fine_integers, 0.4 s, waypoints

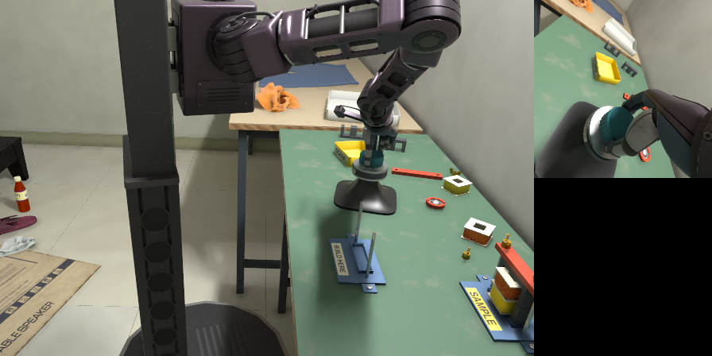R 411 -87 910, 1 0 -100, 71 71 1, 50, tips 15 7 105, 20 70 105, 5 69 105, -8 35 47, -18 35 43. Base. Camera -135 -960 1338, 27 85 -44, 96 -29 4
41094,-8663,91004,11987,28896,26,4979,1450,715,10475,2030,7004,10545,466,6903,10531,-811,3539,4708,-1829,3485,4250,0,0,0

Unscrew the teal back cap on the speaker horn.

40967,-8663,91311,13502,28390,1,6043,1446,25,10475,2028,7653,10558,440,7659,10552,-817,3553,4692,-1804,3488,4245,-2,-2,0
